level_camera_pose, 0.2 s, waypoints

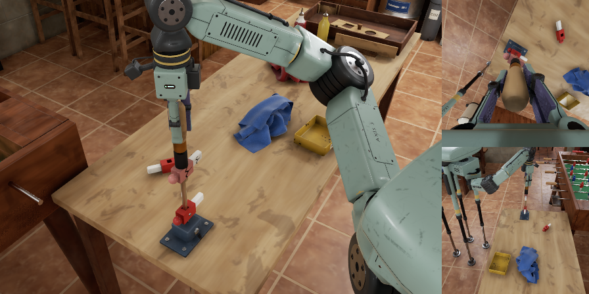R -83 477 628, 0 100 0, 7 0 100, 30. Base. Camera 806, 0 64 77, 100 0 0
R479619407500600500507500600030 B500500500

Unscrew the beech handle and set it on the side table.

R479618407500600500501500600000
